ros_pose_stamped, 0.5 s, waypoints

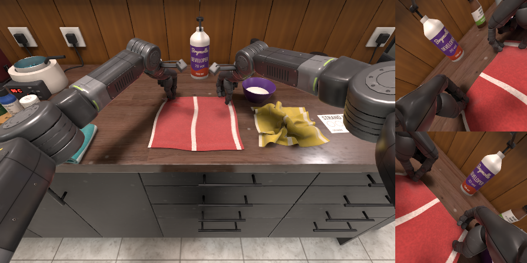R 725 -102 929, 2 1 -100, 95 30 2, 34, tips 15 22 125, 24 71 125, 7 71 126, -10 40 66, -21 39 59. L 729 99 932, 0 0 -100, -95 30 0, 0, tips 16 -44 123, 26 -46 124, 6 -46 124, -10 -43 56, -22 -42 51. Base. Head 0 39. Camera 125 0 1333, 72 0 -70, 0 -100 0
right_pose: {position: {x: 0.7251, y: -0.1023, z: 0.9286}, orientation: {x: 0.593, y: 0.805, z: 0.009, w: 0.007}}
right_gripper: {position: 0.0340}
right_thumb: {thumb_x: 0.0147, thumb_y: 0.0222, thumb_z: 0.1246}
right_index: {index_x: 0.0236, index_y: 0.0714, index_z: 0.1255}
right_middle: {middle_x: 0.0067, middle_y: 0.0710, middle_z: 0.1256}
right_ring: {ring_x: -0.0101, ring_y: 0.0402, ring_z: 0.0657}
right_little: {little_x: -0.0215, little_y: 0.0386, little_z: 0.0592}
left_pose: {position: {x: 0.7293, y: 0.0994, z: 0.9324}, orientation: {x: -0.592, y: 0.806, z: 0.001, w: 0.002}}
left_gripper: {position: 0.0000}
left_thumb: {thumb_x: 0.0160, thumb_y: -0.0435, thumb_z: 0.1225}
left_index: {index_x: 0.0255, index_y: -0.0458, index_z: 0.1242}
left_middle: {middle_x: 0.0059, middle_y: -0.0459, middle_z: 0.1243}
left_ring: {ring_x: -0.0101, ring_y: -0.0433, ring_z: 0.0558}
left_little: {little_x: -0.0218, little_y: -0.0417, little_z: 0.0506}
base: {forward: 0.0000, left: 0.0000, turn_left: 0.000}
head: {pan: -0.002, tilt: 0.681}

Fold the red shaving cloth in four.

right_pose: {position: {x: 0.7244, y: -0.1018, z: 0.9221}, orientation: {x: 0.593, y: 0.805, z: 0.010, w: 0.007}}
right_gripper: {position: 0.0331}
right_thumb: {thumb_x: 0.0155, thumb_y: 0.0231, thumb_z: 0.1245}
right_index: {index_x: 0.0239, index_y: 0.0716, index_z: 0.1254}
right_middle: {middle_x: 0.0057, middle_y: 0.0709, middle_z: 0.1256}
right_ring: {ring_x: -0.0101, ring_y: 0.0402, ring_z: 0.0658}
right_little: {little_x: -0.0212, little_y: 0.0386, little_z: 0.0593}
left_pose: {position: {x: 0.7291, y: 0.0995, z: 0.9324}, orientation: {x: -0.592, y: 0.806, z: 0.001, w: 0.002}}
left_thumb: {thumb_x: 0.0186, thumb_y: -0.0652, thumb_z: 0.1115}
left_index: {index_x: 0.0198, index_y: -0.0355, index_z: 0.1191}
left_middle: {middle_x: 0.0045, middle_y: -0.0344, middle_z: 0.1173}
left_ring: {ring_x: -0.0102, ring_y: -0.0435, ring_z: 0.0556}
left_little: {little_x: -0.0213, little_y: -0.0413, little_z: 0.0513}
